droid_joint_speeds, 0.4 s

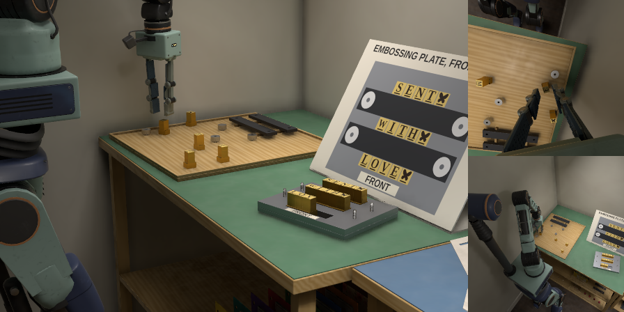R joints -41 38 -8 114 12 27 -4, 405 258 82, 2 3 -100, -46 89 2, 32. Torso joints 413. Base. Camera -292 -1476 498, 44 85 -28, 89 -46 -2

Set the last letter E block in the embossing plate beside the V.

[0.03, 0.14, 0.04, -0.02, 0.02, -0.12, -0.02, 0.77, 0.000, 0.000, 0.000, 0.000]
